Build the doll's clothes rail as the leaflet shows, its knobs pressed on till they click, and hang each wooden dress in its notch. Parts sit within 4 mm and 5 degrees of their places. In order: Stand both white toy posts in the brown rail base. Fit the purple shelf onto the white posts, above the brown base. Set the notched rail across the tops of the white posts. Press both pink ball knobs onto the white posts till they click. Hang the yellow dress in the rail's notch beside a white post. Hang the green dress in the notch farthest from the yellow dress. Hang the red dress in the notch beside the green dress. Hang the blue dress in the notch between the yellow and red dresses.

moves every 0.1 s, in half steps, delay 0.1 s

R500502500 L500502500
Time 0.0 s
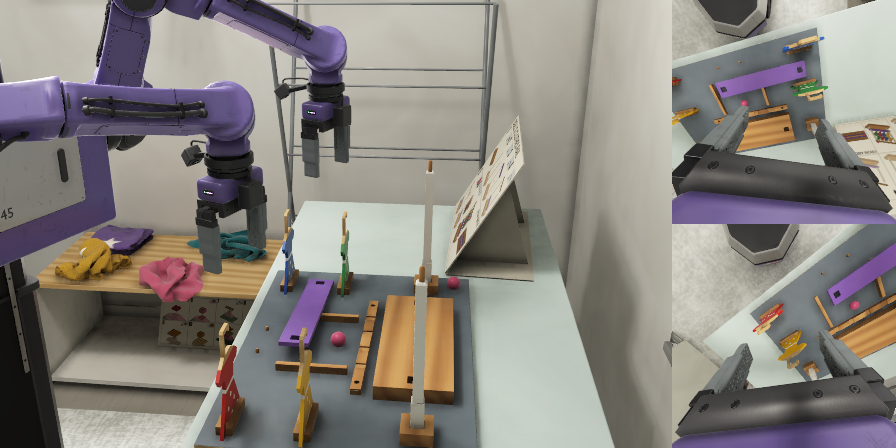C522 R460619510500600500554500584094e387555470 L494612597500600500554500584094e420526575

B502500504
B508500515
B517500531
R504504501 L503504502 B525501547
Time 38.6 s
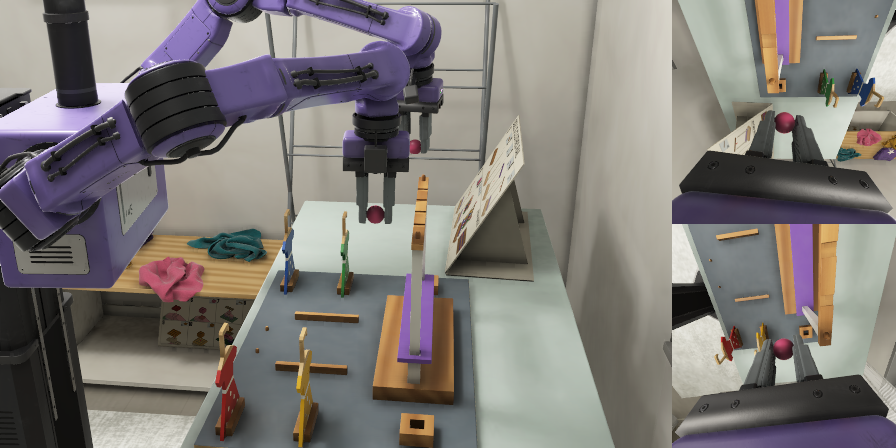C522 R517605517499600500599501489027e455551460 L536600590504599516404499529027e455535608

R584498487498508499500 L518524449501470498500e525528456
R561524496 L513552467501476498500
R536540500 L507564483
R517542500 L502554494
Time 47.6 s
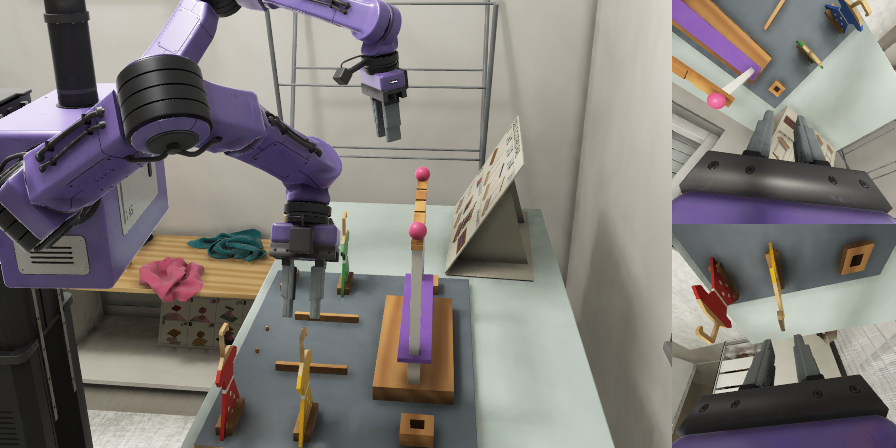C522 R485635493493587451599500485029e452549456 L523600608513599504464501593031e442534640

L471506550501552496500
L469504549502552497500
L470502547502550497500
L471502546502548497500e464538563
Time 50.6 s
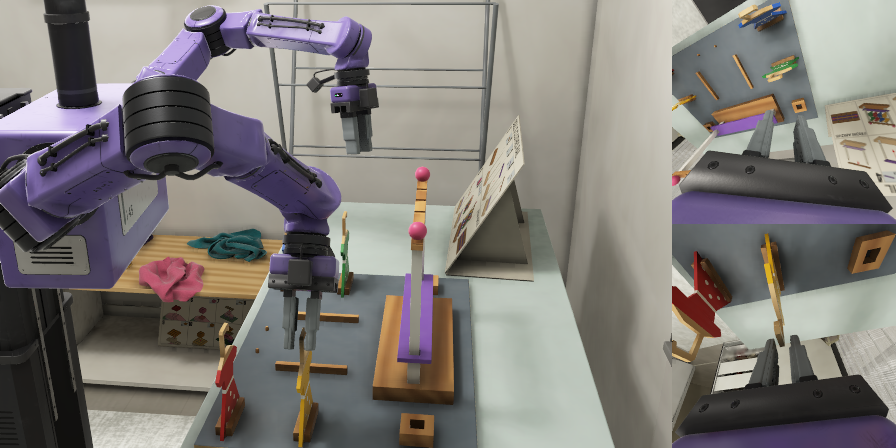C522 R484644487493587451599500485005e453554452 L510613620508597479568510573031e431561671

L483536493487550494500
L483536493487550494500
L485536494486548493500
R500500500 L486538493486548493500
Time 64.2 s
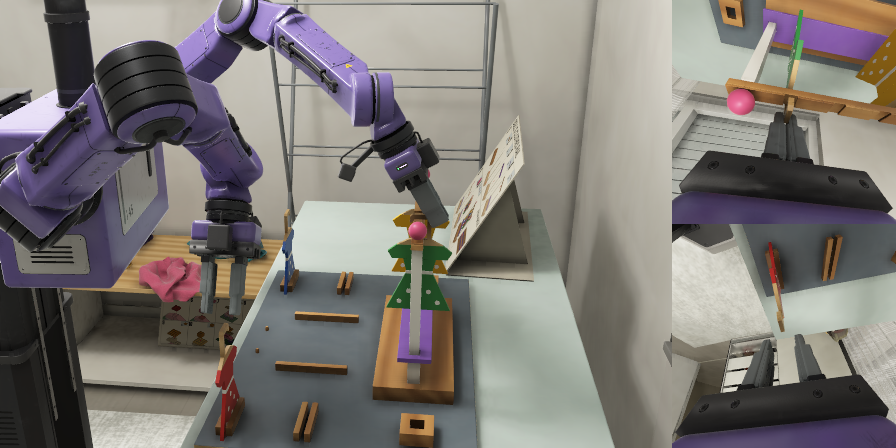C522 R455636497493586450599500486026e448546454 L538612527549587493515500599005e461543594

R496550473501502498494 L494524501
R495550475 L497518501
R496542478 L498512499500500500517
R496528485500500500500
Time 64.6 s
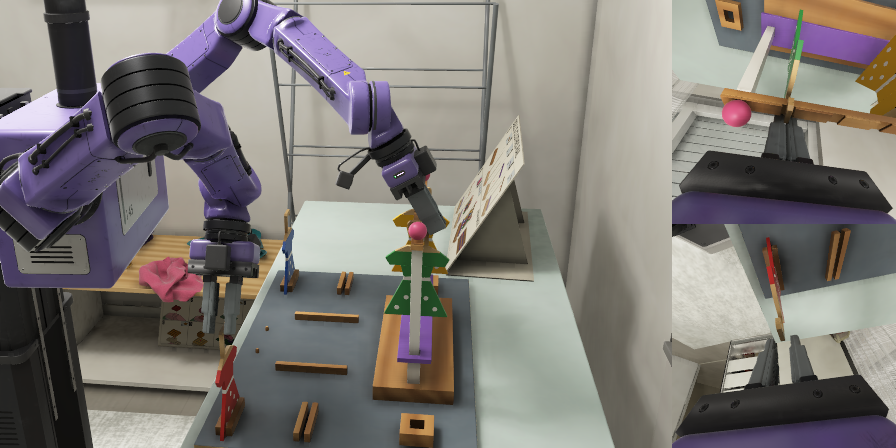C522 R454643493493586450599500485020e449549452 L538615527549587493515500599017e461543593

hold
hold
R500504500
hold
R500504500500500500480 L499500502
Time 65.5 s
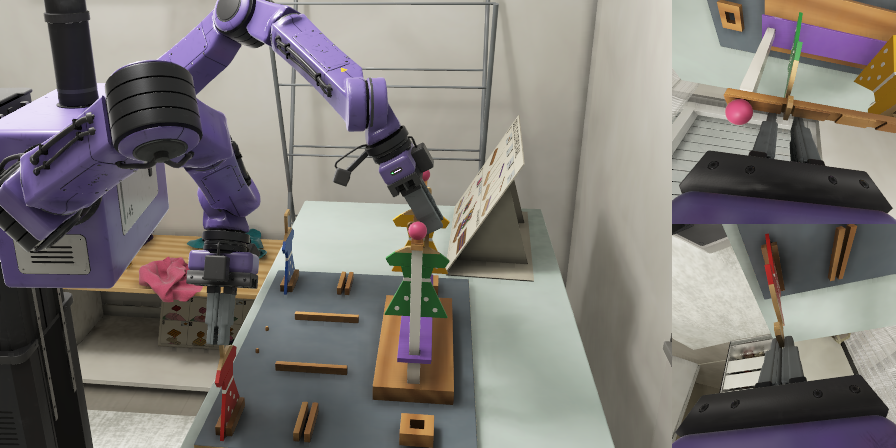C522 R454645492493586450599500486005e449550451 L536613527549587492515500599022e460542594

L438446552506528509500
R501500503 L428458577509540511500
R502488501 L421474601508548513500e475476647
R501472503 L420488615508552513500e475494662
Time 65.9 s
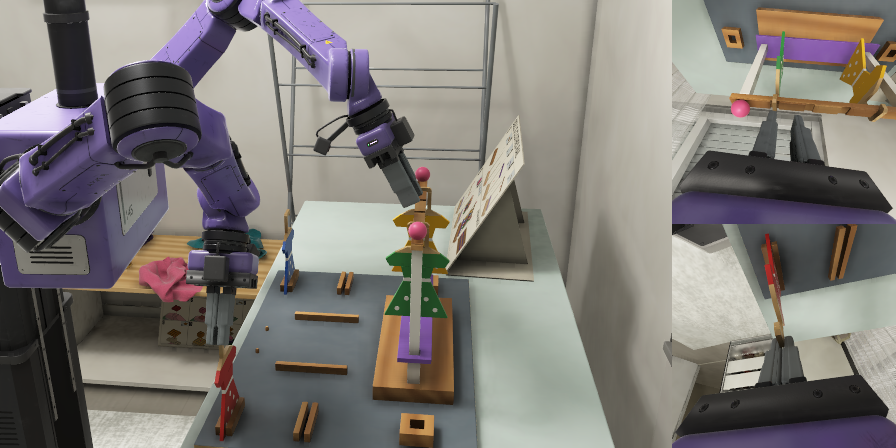C522 R454644492493586450599500486005e449550451 L527604534545589489528498596022e456536605

R500452500 L420500622507554512500e475512669
R499442502 L420506625507554512503e469528667
R500442500 L422512626505554511500
R499452502 L425516625503554509500
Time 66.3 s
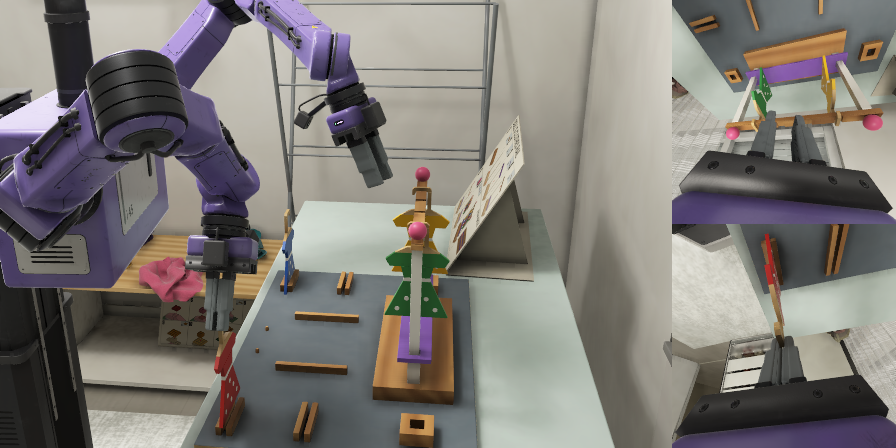C522 R454637492493587450599500486005e446547450 L515603552536591480553497585025e452536629

R500468500 L426522626502556508500
L426526626502556508503
R500494500 L426528626500556507500e434598639
L427530625498556506500
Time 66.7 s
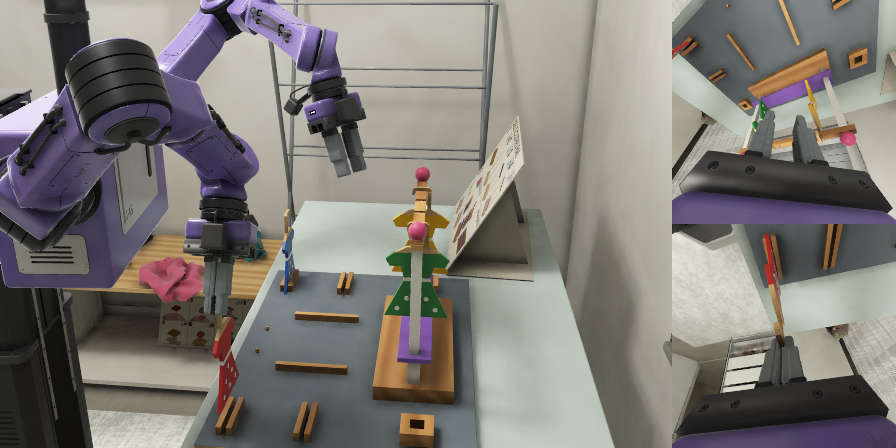C522 R454632492493586450599500486005e442544448 L502606573524593471577499563028e442549658

L429532626497556505500
L429536626495556504500
L429540626494554501500
L428544623492554502503
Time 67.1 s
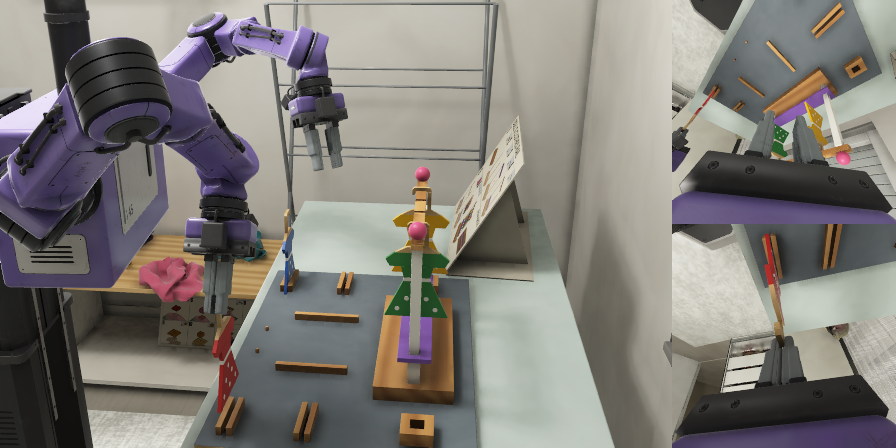C522 R454632492493586450599500486005e442544448 L493610590515592465591502542028e433563671

L428550620490554500500
L428556616490556500500
L431566608489554498500
L433574595488552497500
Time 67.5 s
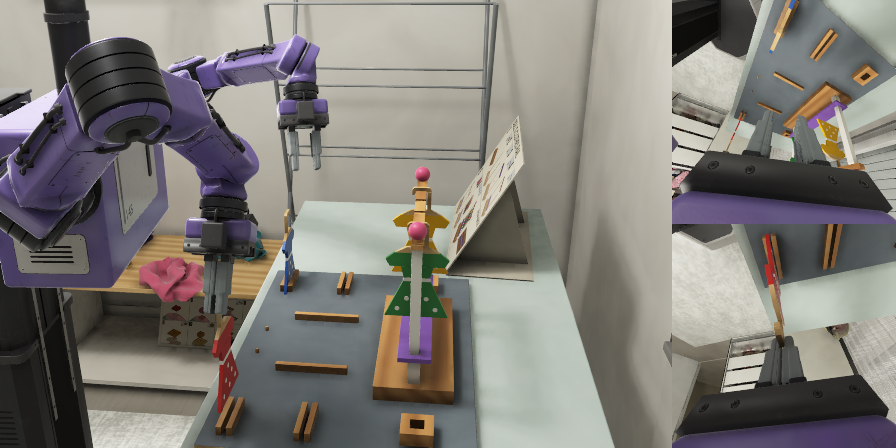C522 R454632492493586450599500486005e442544448 L482616608504590457599503516031e418586681

L441582569488548497500
L454586539489540498500
L469580510494530498500
L482570490496518499500
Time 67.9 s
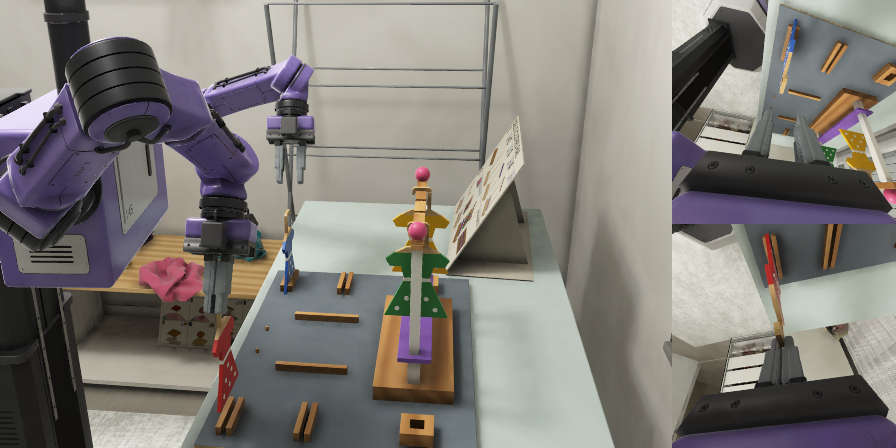C522 R454632492493586450599500486005e442544449 L474628618496587451600500492031e405606680

L490546486
L495528489
hold
hold
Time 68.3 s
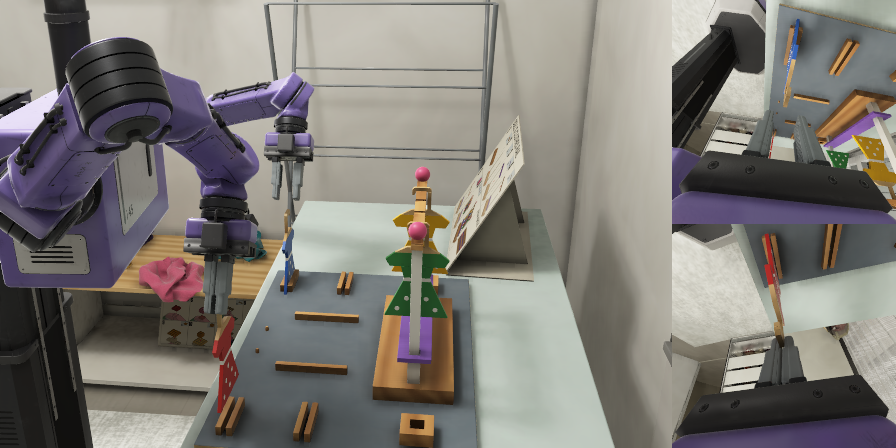C522 R454632492493586450599500486005e442544449 L472635616493586450599500486031e403609679

hold
hold
R504482501503494499500 L500514493
R513458506504486498500 L497526486500500500493
R530426516507474497500 L497540476
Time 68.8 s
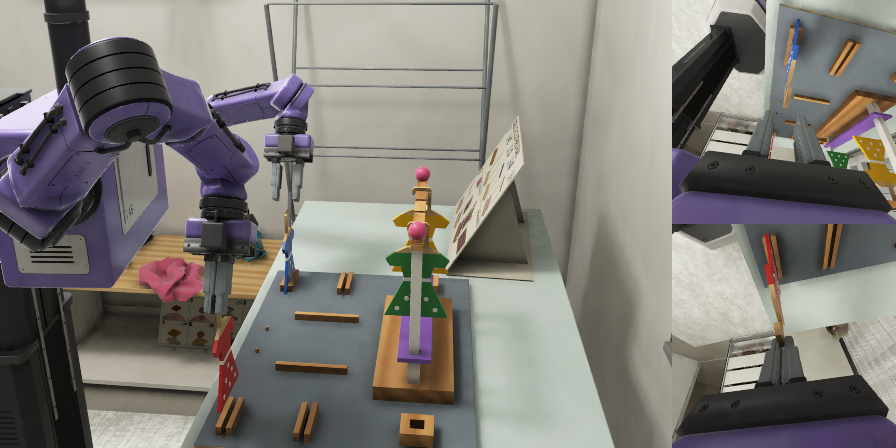C522 R454631492493587450599500487005e440543448 L472635616493586450599500486029e403610679

R549404528508464496500 L495548472500502500496
R569390537509456494500 L495548472
R583384545508452491500 L496542478
R593386549507450490500 L498528484
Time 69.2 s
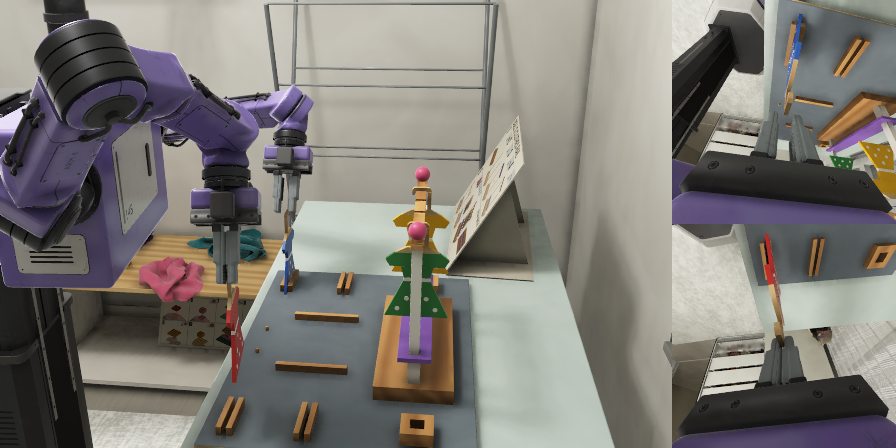C522 R462617496504589454600498505005e433537448 L472642612492586450599500485020e403610678

R598388552505448489500
R601392554502448489500
R605394555501448488500 L500504500501500498480
R609398557499448487500 L500504500
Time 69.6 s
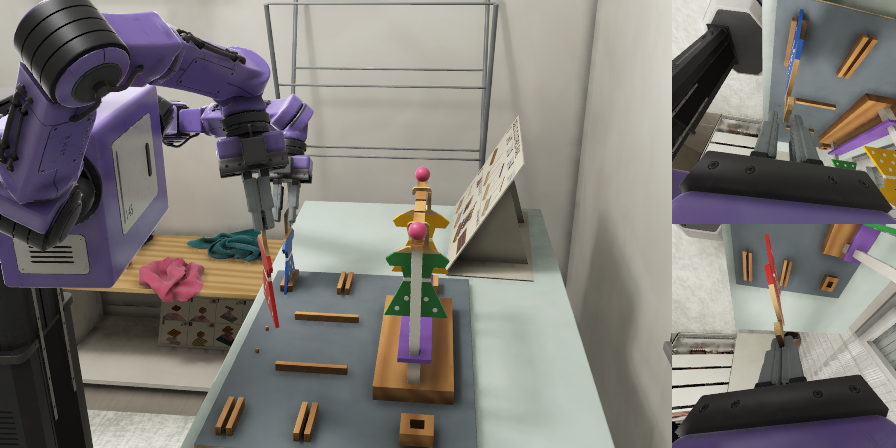C522 R476600504520589460595493531005e430532453 L471644610492586450599500485020e403610678

R612402556497448486500
R616406557496448485500
R618410558494448484500
R622414559490450483500
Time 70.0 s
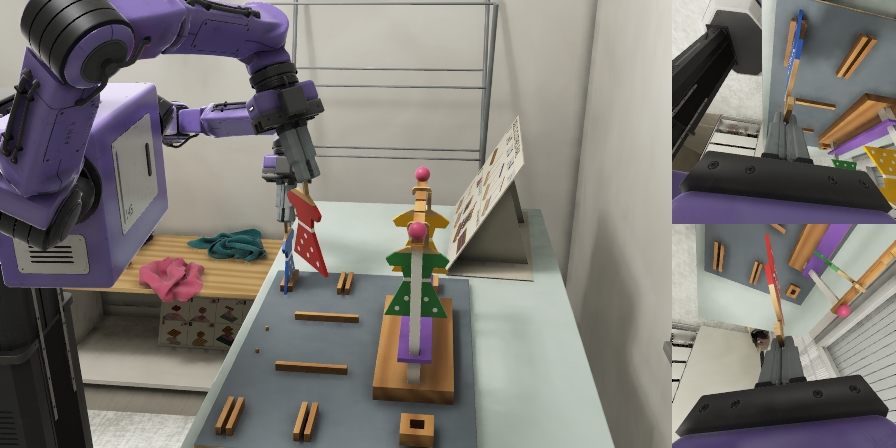C522 R491586511534588465585488552005e431530458 L471644610493587450599500485005e403610678

R625420561488450482500 L500502500
R630426562486450481500 L500488500
R634434562486452481500 L500472500
R637446562485452480500 L501454498
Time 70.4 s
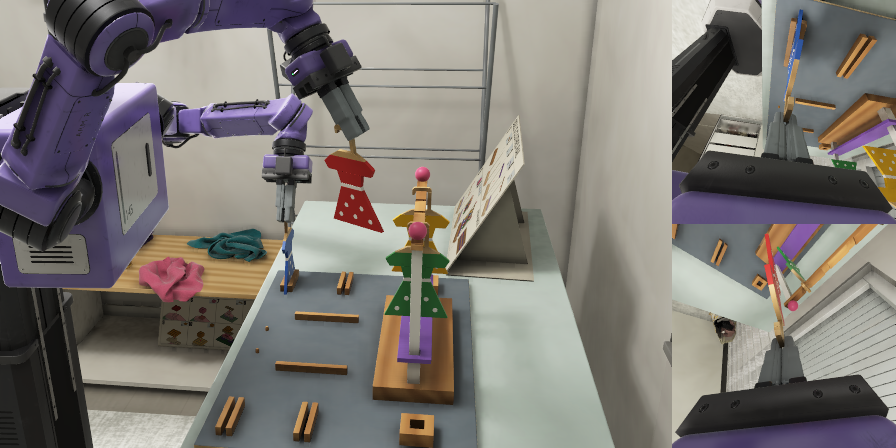C522 R512572522551582473565485575005e437529469 L471644611493587451599500485005e403610679

R640458561483454479500 L501442498
R636478559481456478500 L501442498
R632500556481460478500 L500450500
R616528550480462479500 L500468500
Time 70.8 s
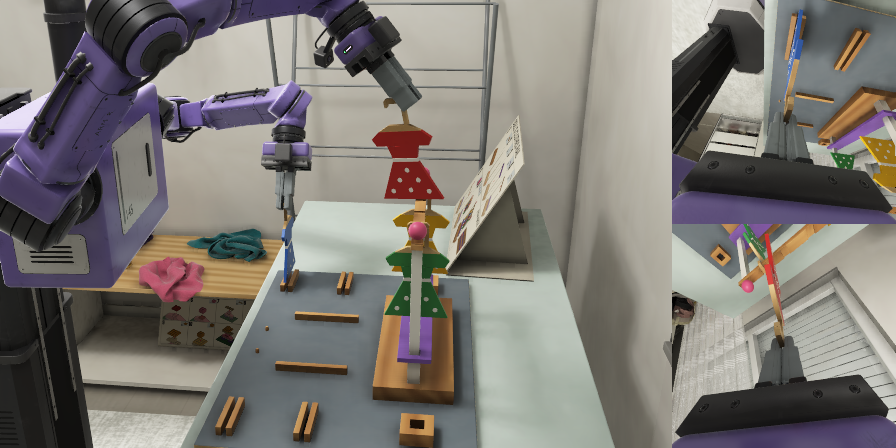C522 R530565530562575478547486587005e443532477 L472636610493587451599500485005e405607679

R600554541480466479500
R578582531479466478500
R560606522479468478500
R539626514481472482500
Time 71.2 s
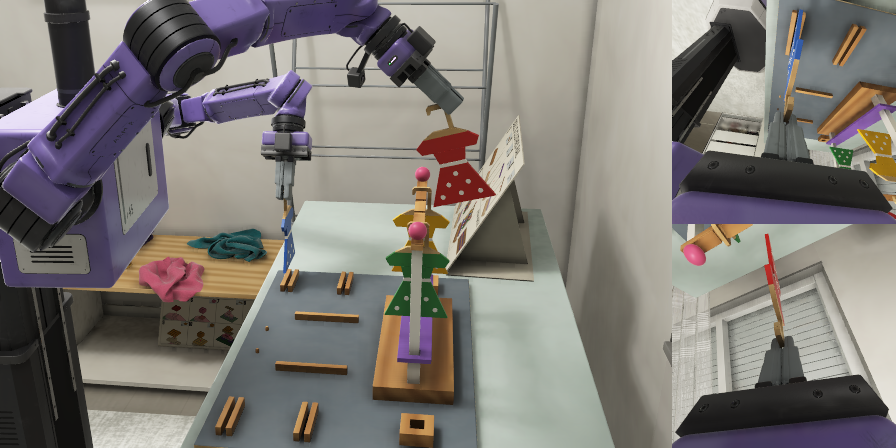C522 R546570537573566483528492596005e450538483 L472632611493587451599500485005e406606680

R522640507485478487500
R507646504492486497500
R496640502497492508500
R484624502501496523500
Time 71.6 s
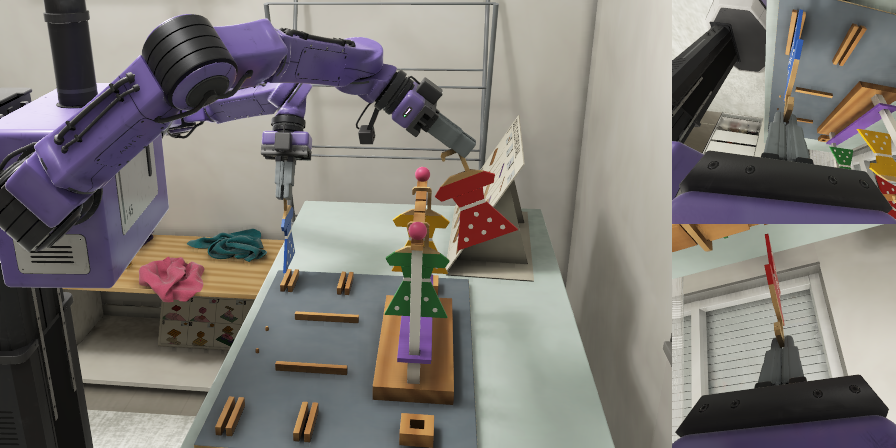C522 R551592539580558488515500599005e456545481 L472632611493587451599500485005e406606680

R476604503504498537500
R466582504507500546500
R458562505508500552500
R449544507508500549500
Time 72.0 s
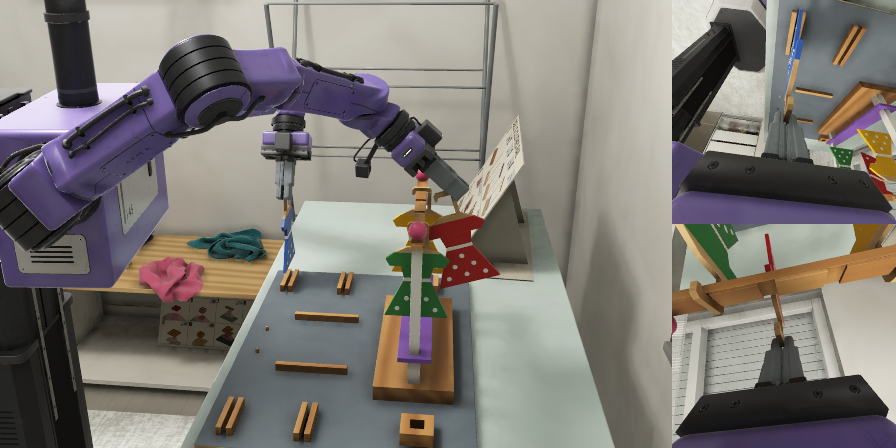C522 R548607539569572490514500599005e460550480 L472632611493587451599500485005e406606680

R448530508507500546500
R458518508505500532500
R475508505504500519500
hold
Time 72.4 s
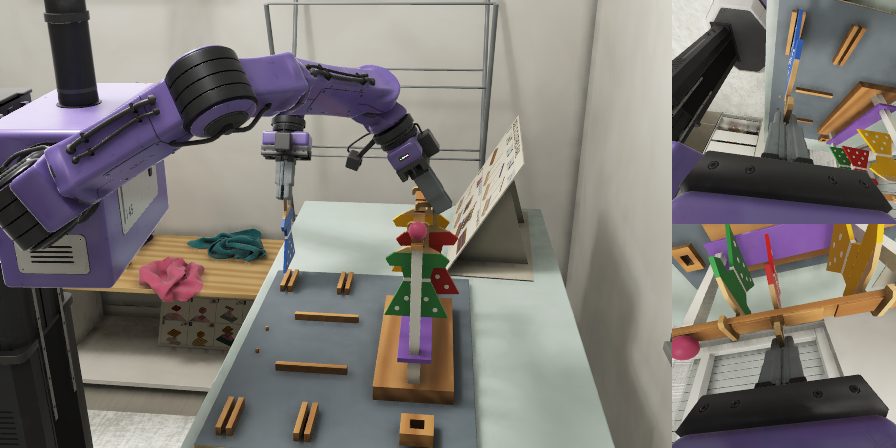C522 R541612540551585493514500599005e461551480 L472632611493587451599500485005e406606680

hold
hold
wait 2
R497510501
R496516499 L501498498500498500500
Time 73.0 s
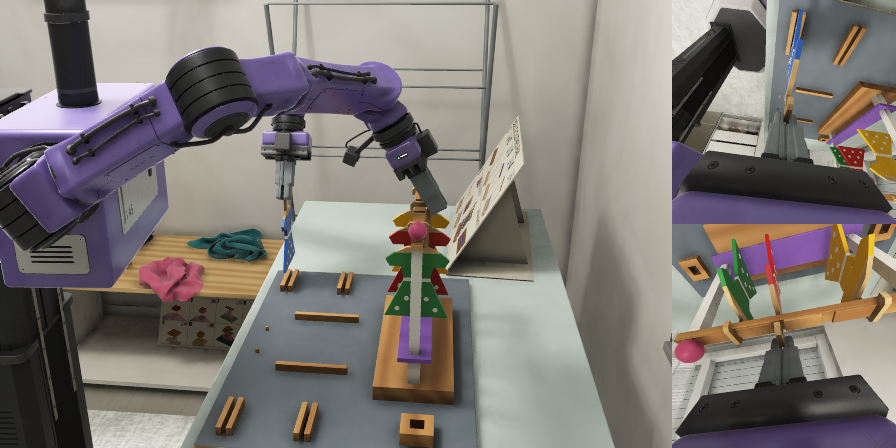C522 R540612541550587493514500599005e461551480 L472632611493587451599500485005e406606680

R496522499 L505480496500494500500
R498522499 L510458492503486499500
R498518499 L526428484507474497500
R500512500500500500517 L542404470509464494500
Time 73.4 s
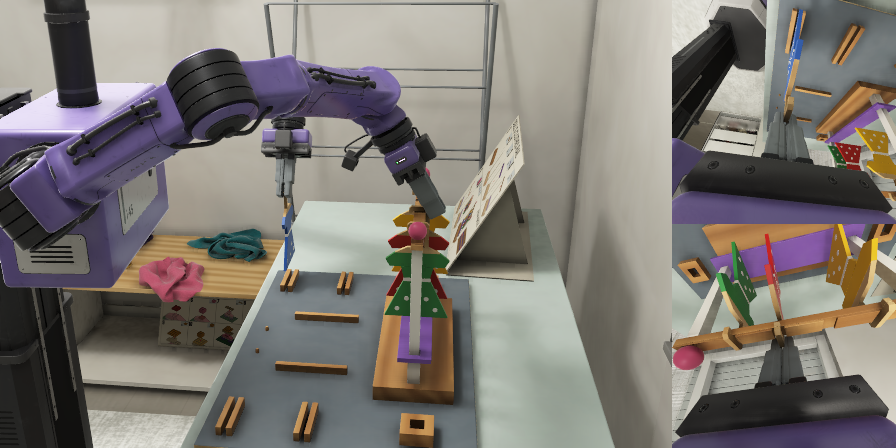C522 R540614541550587493514500599005e461552480 L472630610494587451599500488005e406605680

L559390460510456492500
L570386451508452491500
L577386444507450490500
R498500499 L582388440504448491500
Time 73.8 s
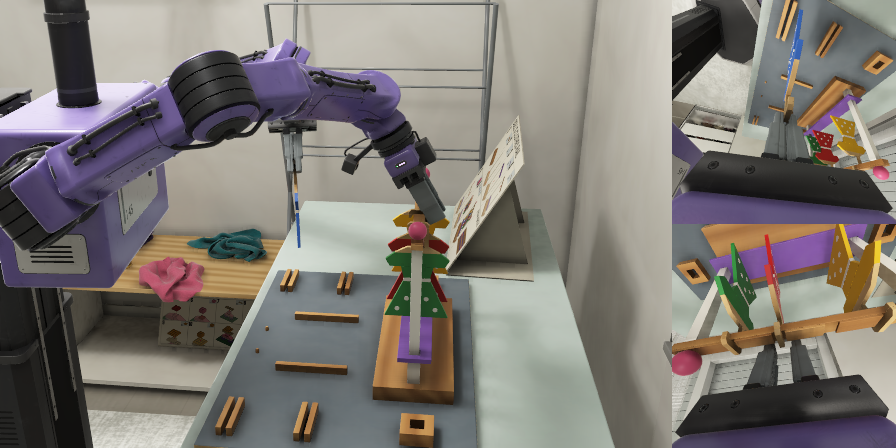C522 R540615541550587493514500599022e461553480 L481612605508590456599497511005e417587681

R490484500 L584390436501448488500
R477466501 L588394434499448487500e560370454
R464444500 L591396434497448486500e557378444
R453430495 L593400430496448485500
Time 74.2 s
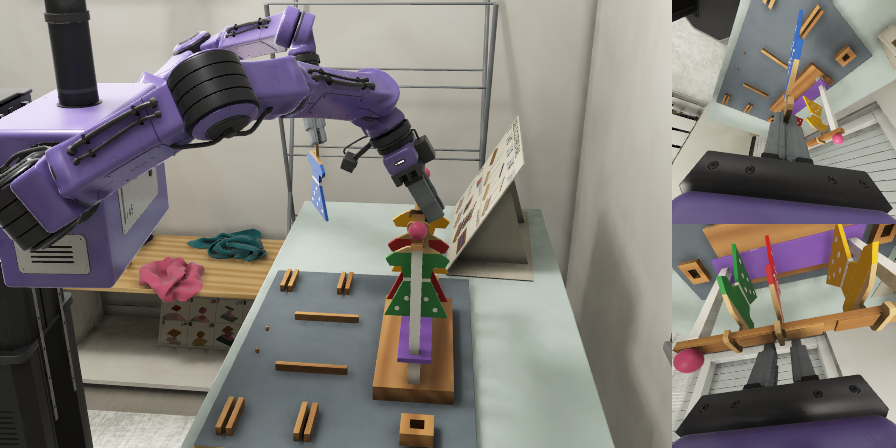C522 R538613541550587493514500599022e460550479 L494596596523589462593491537005e426566675

R441428477 L596404430494450484500
R433434457500500500511 L600406428492450483500
R425450425 L602410424491450482500
R420466400499500502518 L604416421488450482500
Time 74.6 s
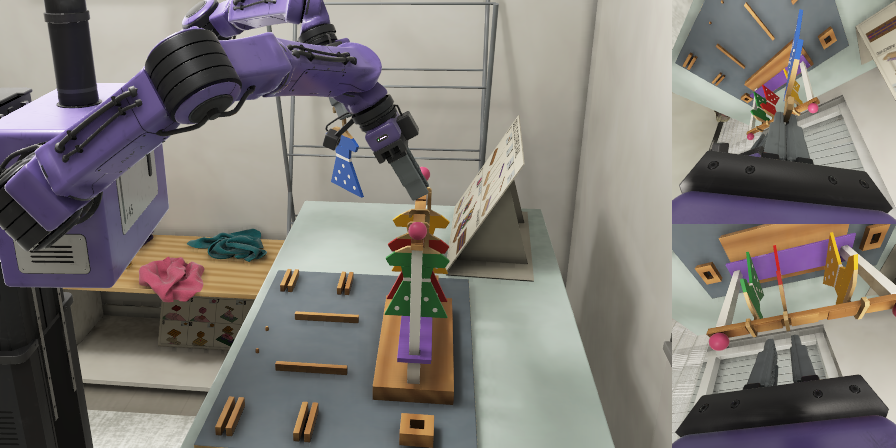C522 R530602537550586493514500599033e453543471 L508581585539586468579486560005e434550664

R420484380 L608422419486450481500e544420397
R421496371499500502511 L611430418485452480500e545430391
R423506368 L615442416483452479500e548442387
R426510367500500500504 L618456416483454479500e547452382
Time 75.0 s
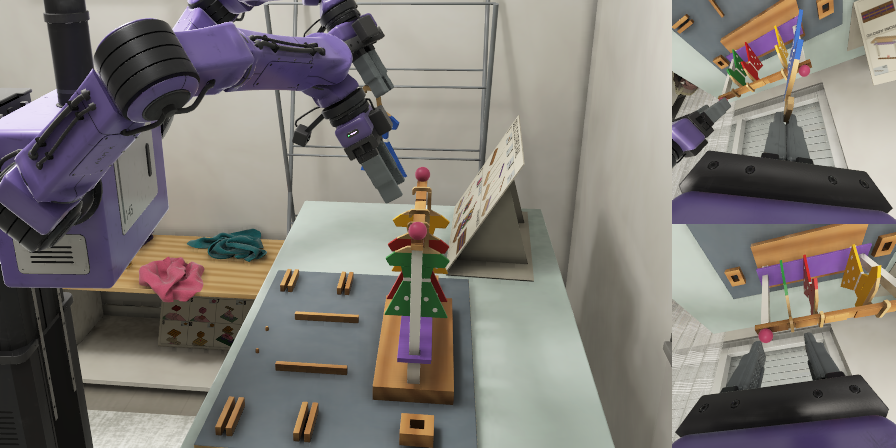C522 R519598523550586493514500599056e445541458 L522570575552581474562485577005e439540652

R427514366 L616478419480456479500
R427514366 L609498422480460479500
R429512370 L598526431479464478500
R431508378 L585552442480466479500
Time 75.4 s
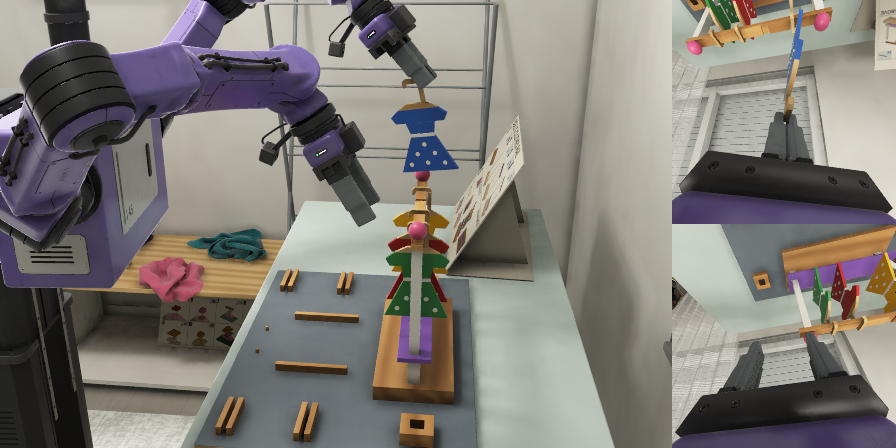C522 R507600500551586494514499599060e428546435 L541565561566572481539488591005e448534631

R439504401 L568580457479466478500e523496426
R451502426e435554443 L552604470479466478500e516496434
R470500455e462538467 L534626482479472481500e511498445
R484502477 L519638494483480486500e510500449
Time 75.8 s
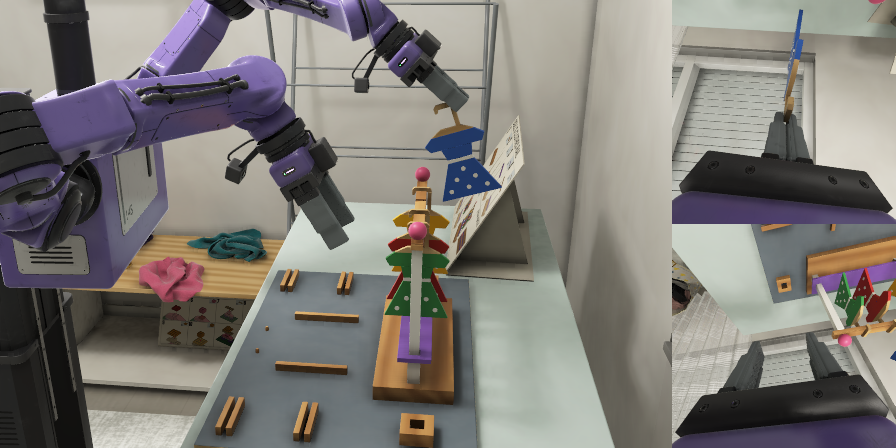C522 R498600485550586494513499599060e416555424 L551576553577563486521495598005e452533620

L508642503491488496500e517510461
L498638506497494508500e525518474
L487622508501496523500e531526490
L477604506505498535500e534530504
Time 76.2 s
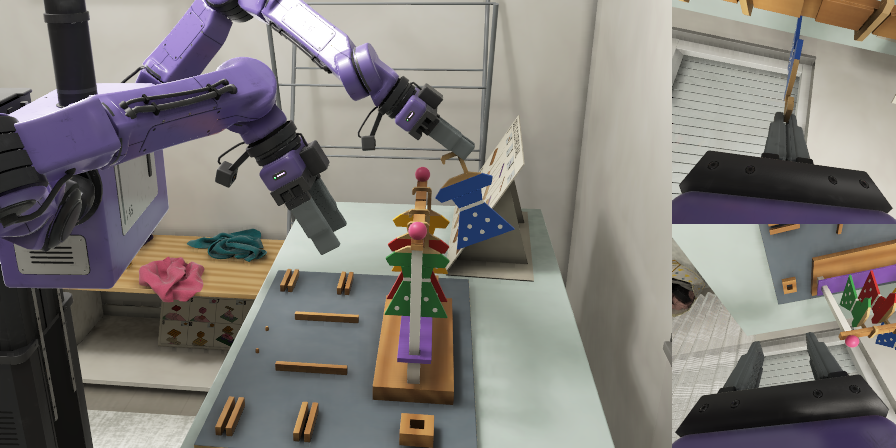C522 R497600483550586493514500599060e415557423 L553596553579560489514500599005e455535614

L467580506506500545500
L458562508508500549500
R500502500 L451544508507500551500
L448532508507500546500
